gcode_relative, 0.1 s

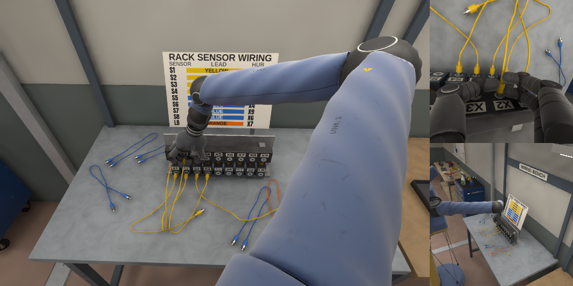R 780 -147 131, -1 29 -96, -7 95 29, 4, tips 0 -15 158, 15 11 160, -15 14 161. Base. Camera 157 -264 853, 72 -1 -70, -2 -100 0

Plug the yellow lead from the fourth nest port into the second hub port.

G91 G1 X0.0 Y0.0 Z0.0 A0.0 B0.0 C0.0 S16.5
M100 (thumb) 0.0 -6.7 2.8
M100 (index) 0.0 6.7 1.8
M100 (middle) 0.0 6.1 1.8
